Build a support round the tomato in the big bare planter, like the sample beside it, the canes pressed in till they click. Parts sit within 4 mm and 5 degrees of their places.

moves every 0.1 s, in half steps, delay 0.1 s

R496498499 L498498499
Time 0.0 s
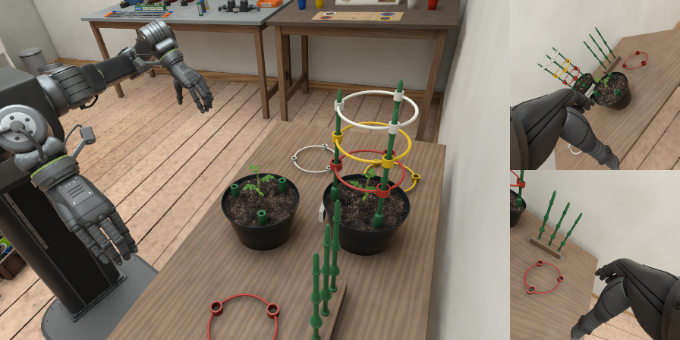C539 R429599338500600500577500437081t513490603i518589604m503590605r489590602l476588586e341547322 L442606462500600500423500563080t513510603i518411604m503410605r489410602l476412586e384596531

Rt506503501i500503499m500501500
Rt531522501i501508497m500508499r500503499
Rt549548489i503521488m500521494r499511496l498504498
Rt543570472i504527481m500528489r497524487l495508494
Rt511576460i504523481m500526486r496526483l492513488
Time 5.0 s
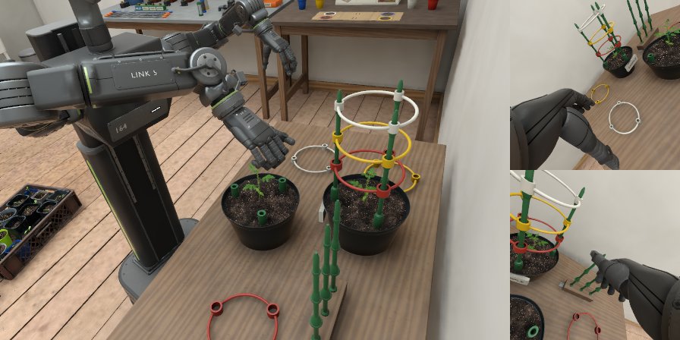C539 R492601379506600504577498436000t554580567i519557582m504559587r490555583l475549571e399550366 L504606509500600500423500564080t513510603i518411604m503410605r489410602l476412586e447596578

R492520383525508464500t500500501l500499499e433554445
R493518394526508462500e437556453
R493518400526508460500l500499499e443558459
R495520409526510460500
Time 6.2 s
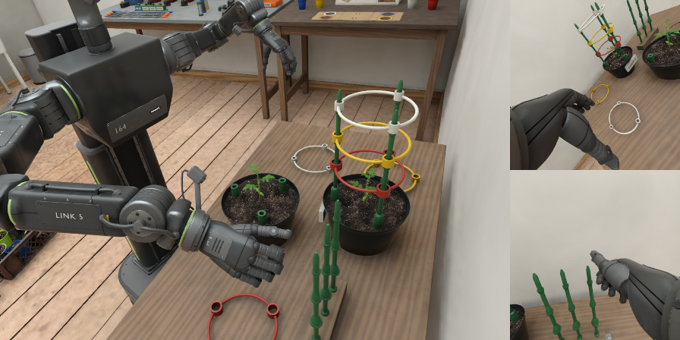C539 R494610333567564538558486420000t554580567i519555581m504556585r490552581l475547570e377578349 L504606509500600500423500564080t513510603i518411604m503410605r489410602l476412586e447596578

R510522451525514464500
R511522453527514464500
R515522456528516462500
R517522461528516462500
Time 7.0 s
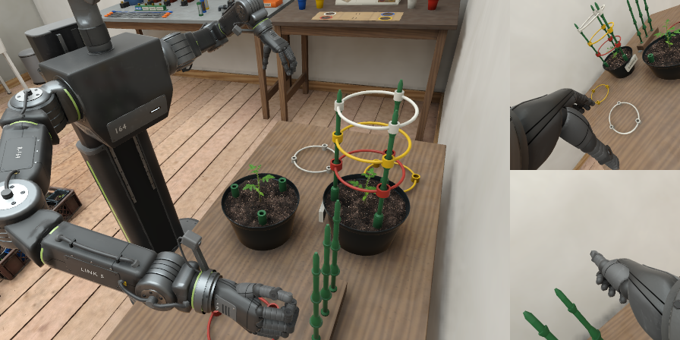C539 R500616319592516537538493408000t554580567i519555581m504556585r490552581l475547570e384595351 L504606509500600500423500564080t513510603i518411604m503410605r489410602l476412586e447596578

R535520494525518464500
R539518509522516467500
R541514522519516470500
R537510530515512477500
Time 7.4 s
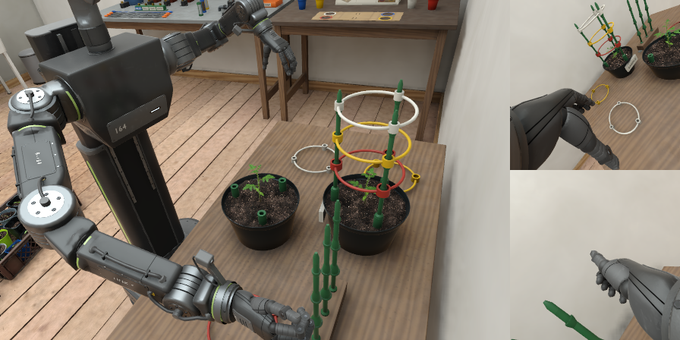C539 R506619317596491528528499404000t554580567i519555581m504556585r490552581l475547570e394604358 L504606509500600500423500564080t513510603i518411604m503410605r489410602l476412586e447596578

R530506532511508482500
R518500524
R507500512504504495500
R501498504
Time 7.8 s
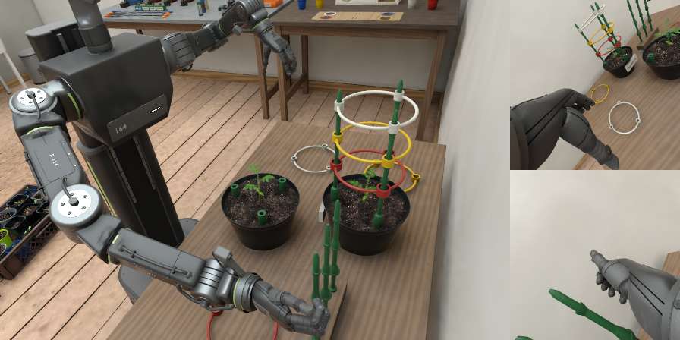C539 R512620321595479522523503403000t554580567i519555581m504556585r490552581l475547570e401610364 L504606509500600500423500564080t513510603i518411604m503410605r489410602l476412586e447596578

R498498501
hold
hold
R506498514
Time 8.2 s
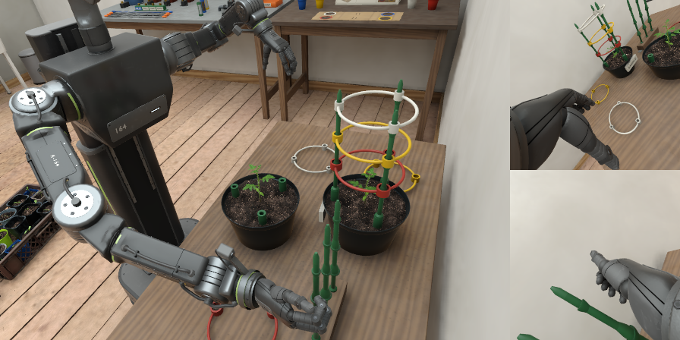C539 R513620322595478520522504402000t554580567i519555581m504556585r490552581l475547570e401610364 L504606509500600500423500564080t513510603i518411604m503410605r489410602l476412586e447596578

R515496527
R522496540
R525498543
R524498540
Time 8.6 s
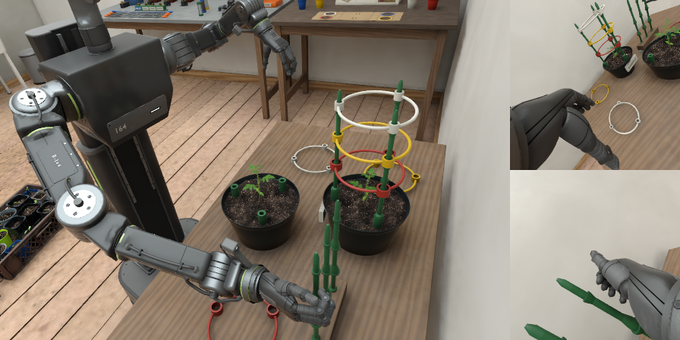C539 R515620325595478520522504402000t554580567i519555581m504556585r490552581l475547570e403611366 L504606509500600500423500564080t513510603i518411604m503410605r489410602l476412586e447596578

R520498533
R512498522
hold
hold
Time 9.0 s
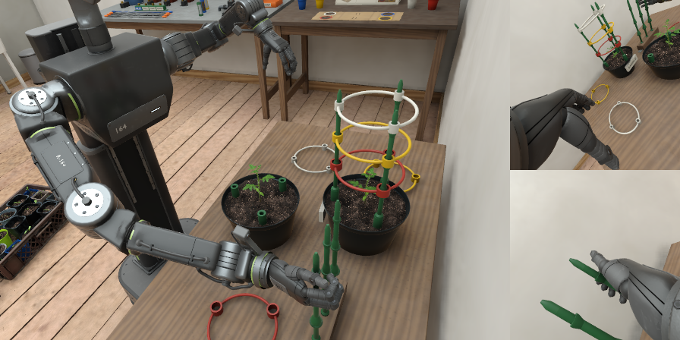C539 R519620331595478520522504402000t554580567i519555581m504556585r490552581l475547570e405613368 L504606509500600500423500564080t513510603i518411604m503410605r489410602l476412586e447596578

hold
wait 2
R494496500
hold
R494496500
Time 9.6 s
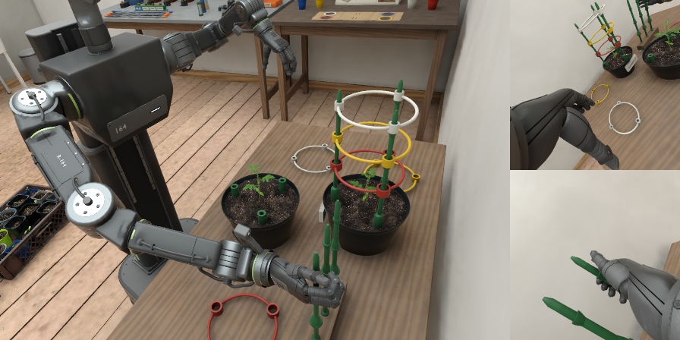C539 R519620332595478520522504402000t554580567i519555581m504556585r490552581l475547570e405613368 L504606509500600500423500564080t513510603i518411604m503410605r489410602l476412586e447596578

hold
hold
hold
Ri500493492m500493491r500493491l501495493
hold
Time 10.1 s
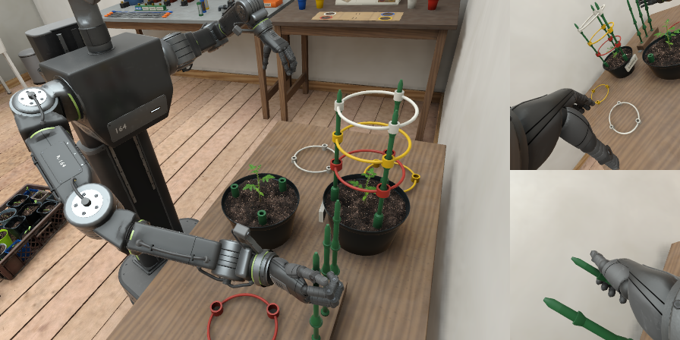C539 R519620332595478520522504402000t554580567i519555581m504556585r490552581l475547570e405613368 L504606509500600500423500564080t513510603i518411604m503410605r489410602l476412586e447596578

Ri499494492m500493491r500494491l500495493
Ri499495491m500494490r500495491l500497492
Ri500495491m500494490r500495490l500497492
Ri500495491m500494490r500495490l500497492
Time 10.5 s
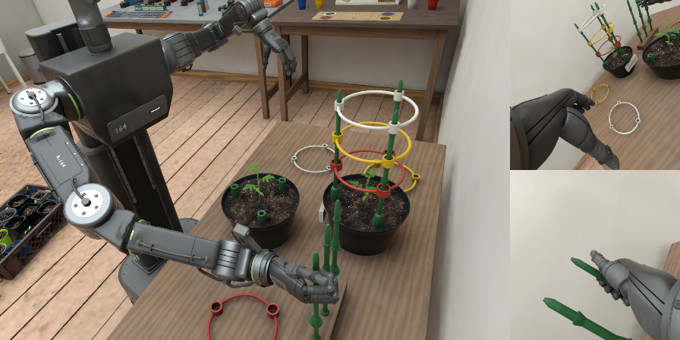C539 R519620332595478520522504402000t554580567i519546568m504547571r490544568l475541559e405613368 L504606509500600500423500564080t513510603i518411604m503410605r489410602l476412586e447596578

Ri500495491m500495490r500496490l500497492
Ri500500501m500500499r500500499l500500499
Ri500500499m500501500r500501500l500500501
Ri500500499m500500499r500500499l500501500
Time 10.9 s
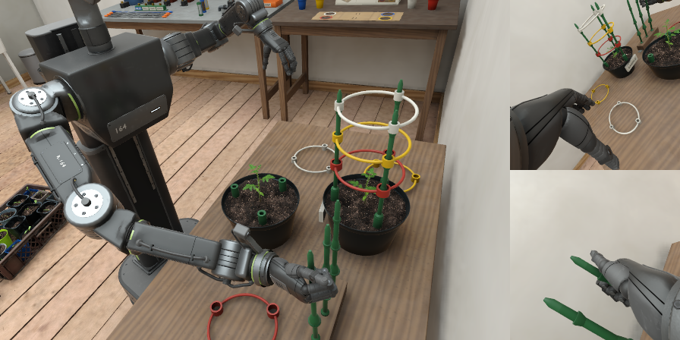C539 R519620332595478520522504402000t555580566i519542563m504542563r490540559l476538552e405613368 L504606509500600500423500564080t513510603i518411604m503410605r489410602l476412586e447596578

Ri500500499m500500499r500500499l500500499
Ri500500498m500500498r500500499
R496486501i500500498m500500498r500500499
R496464501r500500498l500500499
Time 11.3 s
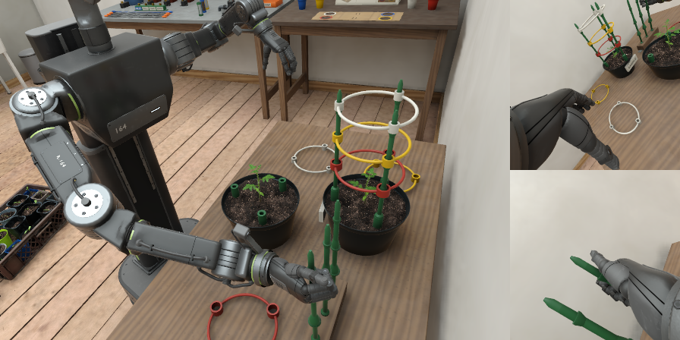C539 R519620332595478520522504402000t555580566i519542563m504543562r490540559l476539552e405613368 L504606509500600500423500564080t513510603i518411604m503410605r489410602l476412586e447596578

R496442501500498500500m500500498e488478478
R496426501i500499498m500500498r500500498
R491414504500492500500m500500498r500500498l500500499
R483400510500484500500m500500498
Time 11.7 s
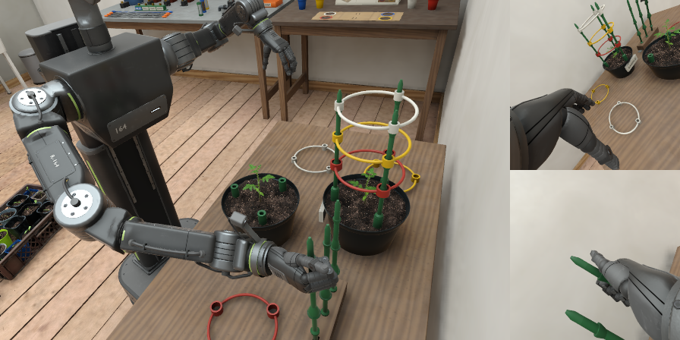C539 R519610332595478521523504403000t555580566i519542562m504542560r490540556l476539551e402610365 L504606509500600500423500564080t513510603i518411604m503410605r489410602l476412586e447596578

R472390523500474500500i500499498m500500498r500500498
R463390543500464500500m500500498l500500499
R460396566500460500500i500500498m500500498r500500498
R464406588498456499500i500500497m500500498
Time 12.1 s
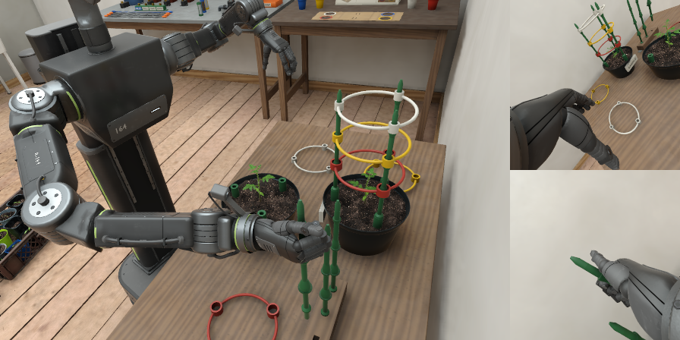C539 R515593337591478535537505407000t555580566i519541562m504542559r490540555l476538550e395603358 L504606509500600500423500564080t513510603i518411604m503410605r489410602l476412586e447596578

R474418605498456499500r500500498l500500499
R483432616499458502500m500500498
R491442624499462502500
R496450628500464500500m500500498r500500498l500500499
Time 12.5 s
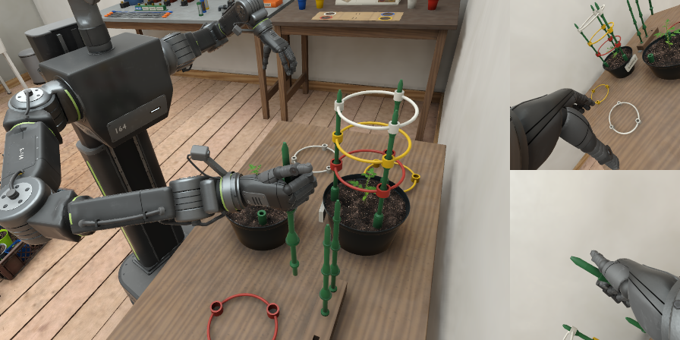C539 R511579355580478556558505419000t555580566i519541561m504541558r490539554l476538550e389595353 L504606509500600500423500564080t513510603i518411604m503410605r489410602l476412586e447596578

R502456632500468500500
R505462633500470500500i500500498
R507466633500472500500m500500498r500500498
R507472633499474502500l500500499
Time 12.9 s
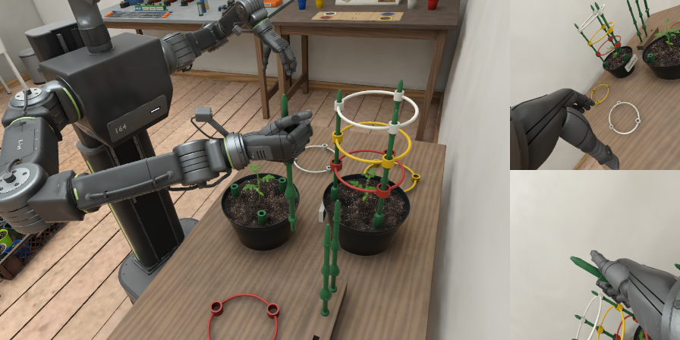C539 R511572378568478570572505431000t555581566i518541561m504541558r490539553l476538549e391588353 L504606509500600500423500564080t513510603i518411604m503410605r489410602l476412586e447596578

R507476635499476502500
R507478635500478500500m500500498
R502482636500480500500r500500498
R499486635500482500500
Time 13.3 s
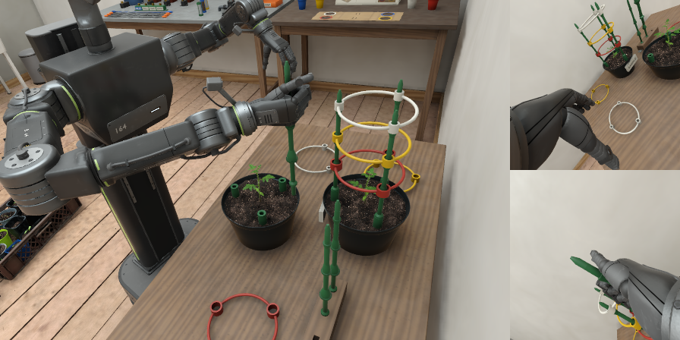C539 R512568399559478578580506441000t555581566i518541561m504541558r490538553l476538549e397580356 L504606509500600500423500564080t513510603i518411604m503410605r489410602l476412586e447596578

R489492632499484502500m500500497l500500499
R480498625499486502500i500500498
R471508608499488502500
R463518583500492500500r500500498
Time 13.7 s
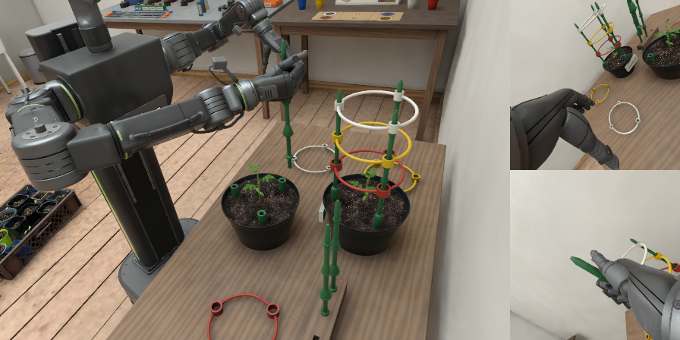C539 R511567424550479584586506450000t555581566i518540561m504540557r490538552l476537548e405573361 L504606509500600500423500564080t513510603i518411604m503410605r489410602l476412586e447596578

R464528554
R471534527500500500500
R482530511
R491520504
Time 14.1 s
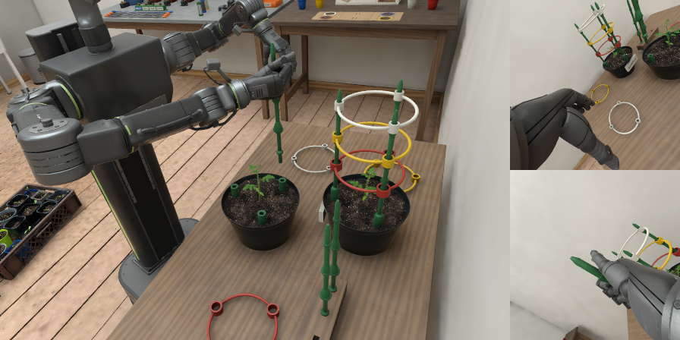C539 R506572434549479585587507452000t555581566i518540561m504540557r490538552l476537548e407572363 L504606509500600500423500564080t513510603i518411604m503410605r489410602l476412586e447596578

hold
R498500499
hold
hold
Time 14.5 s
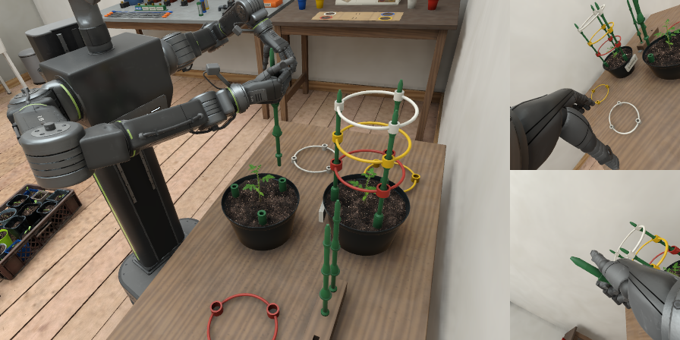C539 R506574434549479585587507452000t555581566i518540561m504540557r490538552l476537548e407574363 L504606509500600500423500564080t513510603i518411604m503410605r489410602l476412586e447596578

R498514499
R499532502
R501546502
R504548501
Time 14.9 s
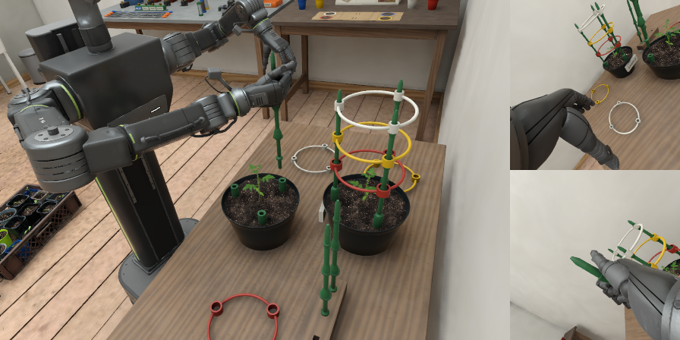C539 R506576434549479585587507452000t555581566i518540561m504540557r490538552l476537548e407576363 L504606509500600500423500564080t513510603i518411604m503410605r489410602l476412586e447596578

R502544501
R500536500
R498526501
R496520501e503514503
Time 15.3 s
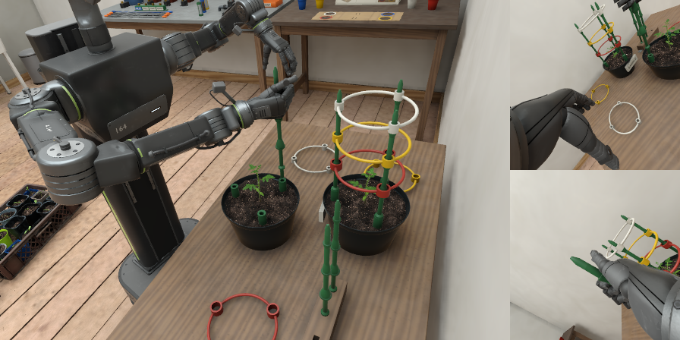C539 R507584434549479585587507452000t555581566i518540561m504540557r490538552l476537548e408583363 L504606509500600500423500564080t513510603i518411604m503410605r489410602l476412586e447596578

R496518501e503512503
R496516499e503510503
hold
hold
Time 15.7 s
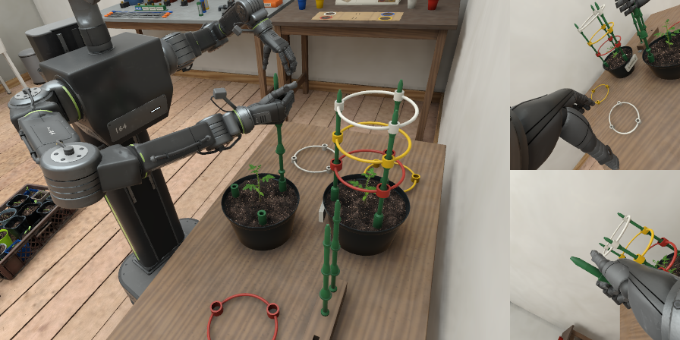C539 R507588434549479585587507452000t555581566i518540561m504540557r490538552l476537548e408585363 L504606509500600500423500564080t513510603i518411604m503410605r489410602l476412586e447596578

Rl500500499
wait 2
R496510499501500498500
R494522498
R492532498
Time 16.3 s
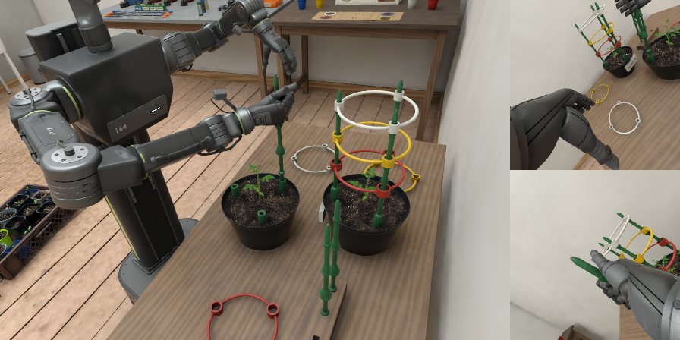C539 R507589434548479585587506452000t555581566i518540561m504540557r490538552l476537547e408586363 L504606509500600500423500564080t513510603i518411604m503410605r489410602l476412586e447596578

R492532498501500496500
R494528498
R496520499
R496516499
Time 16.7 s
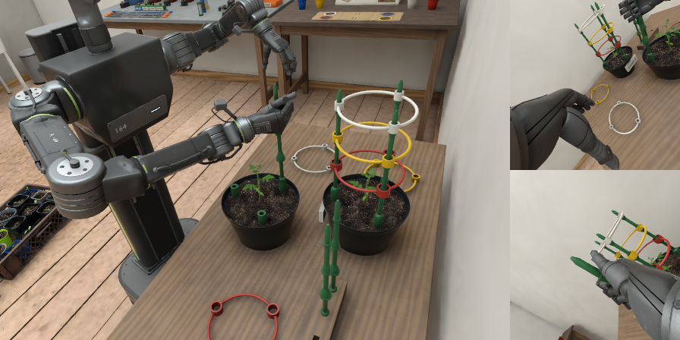C539 R506594434548477585587505452000t555581566i518540561m504540557r490538552l476537547e408592363 L504606509500600500423500564080t513510603i518411604m503410605r489410602l476412586e447596578

R496520501
R498524499502500501500t499500501
R499526498
R501526498
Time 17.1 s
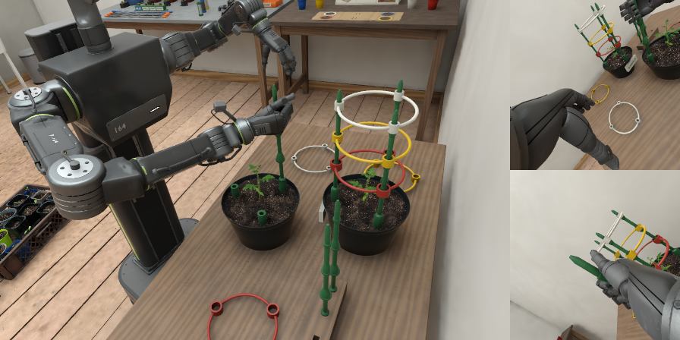C539 R505595434548478585587504451000t555580566i518540561m504540557r490537552l476537548e408593364 L504606509500600500423500564080t513510603i518411604m503410605r489410602l476412586e447596578

Ri500500498m500500497
hold
R499520498
hold
hold
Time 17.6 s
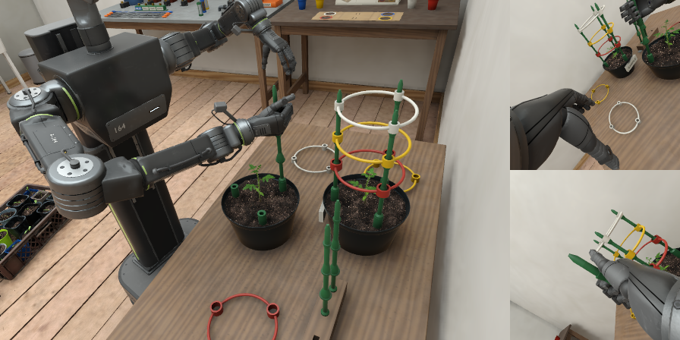C539 R506596434549480585587504451000t557579566i518540560m504540557r490537552l477536548e408593364 L503606509500600500423500564080t513510603i518411604m503410605r489410602l476412586e447596578

R499514498
R499510498
R499504498
R499500498i500500498
R496496499
R496494499r500501498
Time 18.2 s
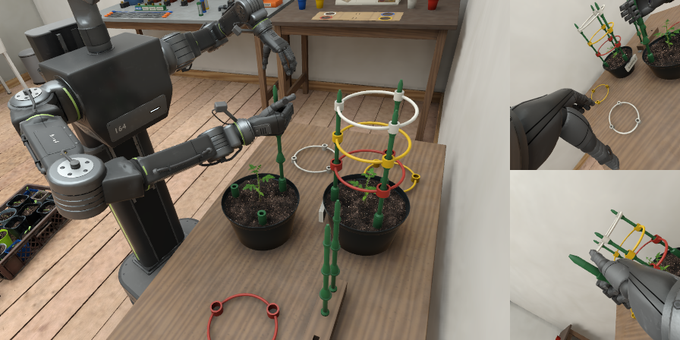C539 R506595434549479585587505451000t557580566i518540560m504540557r490537552l476536548e408593363 L504606509500600500423500564080t513510603i518411604m503410605r489410602l476412586e447596578

R496494501
R496494501
hold
hold
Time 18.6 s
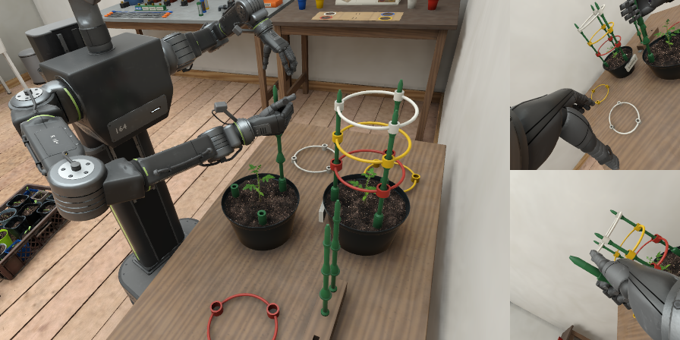C539 R506595434548478585587506451000t556580566i518540560m504540557r490537552l476536547e407593363 L504606509500600500423500564080t513510603i518411604m503410605r489410602l476412586e447596578

hold
Ri500501503m500501505r500500505l500500504
Ri501507511m500506517r500504516l500503513
Ri501513518m500513525r500513527l499508519
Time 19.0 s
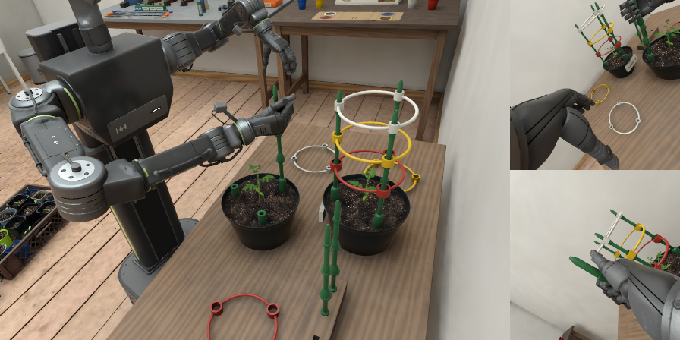C539 R506595434548477584587505452000t555580567i518540562m504540559r490537554l476536550e407593363 L504606509500600500423500564080t513510603i518411604m503410605r489410602l476412586e447596578

Ri501513516m500513520r500515523l499510517
Ri501508509m500510511
Ri499505504m500507505r500507504l499505504
hold
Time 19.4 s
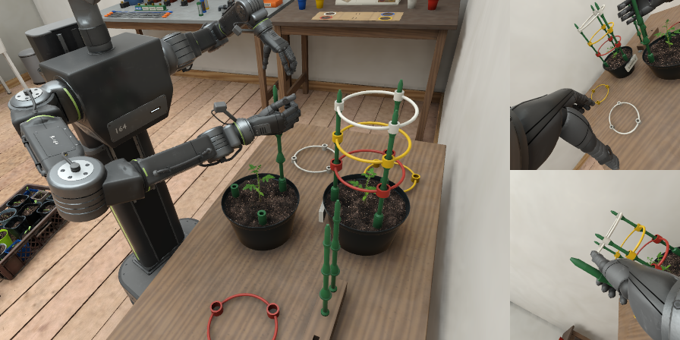C539 R506594433548477585587505452000t554581567i519553580m504553583r490551580l475546569e407593363 L504606509500600500423500564080t513510603i518411604m503410605r489410602l476412586e447596578

R498500499m500503502
R502500480
R508500459
R510500438e475512485
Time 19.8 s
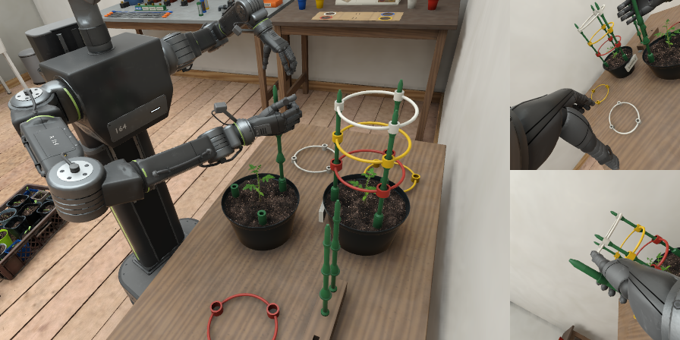C539 R506594432548477585587505452000t554581567i518555581m504556585r490553580l474547569e407594363 L504606509500600500423500564080t513510603i518411604m503410605r489410602l476412586e447596578

R511500424500502500500e475520486
R509502411498508499500
R509504398497516497500
R503510388493524494500
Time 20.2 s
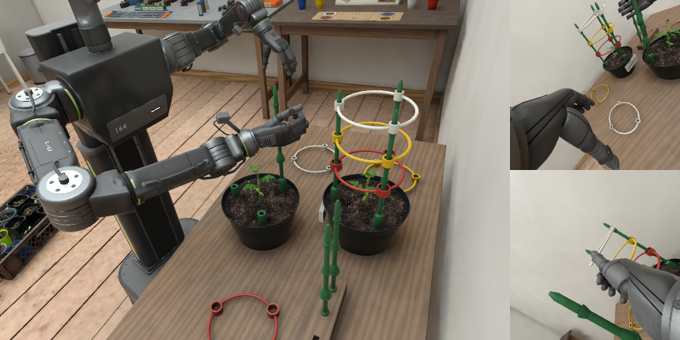C539 R509595419550478584586505450000t554581567i518555581m504557585r490553580l474547569e402596361 L504606509500600500423500564080t513510603i518411604m503410605r489410602l476412586e447596578

R497514380492530491500
R490522376490536491500
R484524377491540489500
R481528378493540490500e465512486
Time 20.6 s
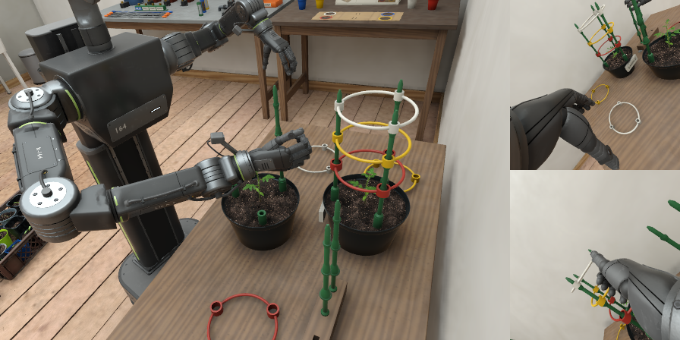C539 R509597398563479574576498435000t554581567i518555581m504557585r490553580l474547569e395599357 L504606509500600500423500564080t513510603i518411604m503410605r489410602l476412586e447596578

R481532380495542488500e467518491
R481532380496542491500e475516493
R482534380498542491500
R484536381500542492500
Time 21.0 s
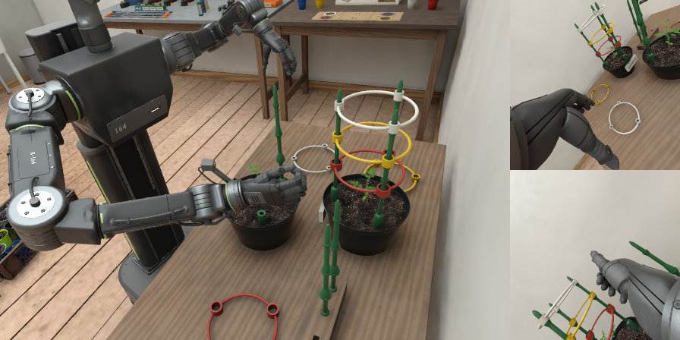C539 R507602379577477560560492420000t554581567i518555581m504557585r490553580l474547569e389602355 L504606509500600500423500564080t513510603i518411604m503410605r489410602l476412586e447596578

R489538380502542494500
R495540382503544497500
R502540384507544498500e520520516
R515544390510542501500
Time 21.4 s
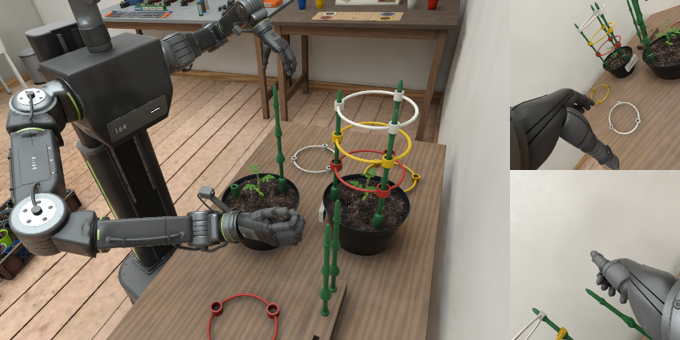C539 R505610355589474536535491407000t554581567i518555581m504557585r490553580l474547569e387607356 L504606509500600500423500564080t513510603i518411604m503410605r489410602l476412586e447596578

R527542398513540504500
R537538417515536506500
R544532442516530509500
R544522471514522510500
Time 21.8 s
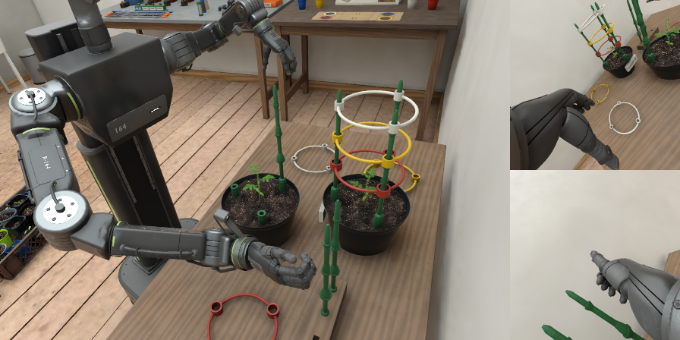C539 R510617337596474514514498401000t554581567i518555581m504557585r490553580l474547569e394610360 L504606509500600500423500564080t513510603i518411604m503410605r489410602l476412586e447596578

R540514493510514507500
R526504503
R513500504503504503500
hold
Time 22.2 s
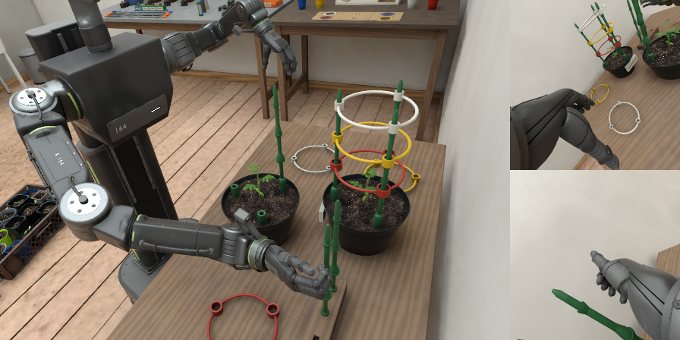C539 R517620335597477505506503400000t554581567i518555581m504557585r490553580l474547569e403611366 L504606509500600500423500564080t513510603i518411604m503410605r489410602l476412586e447596579

hold
R498498501
R499498504
R509498513
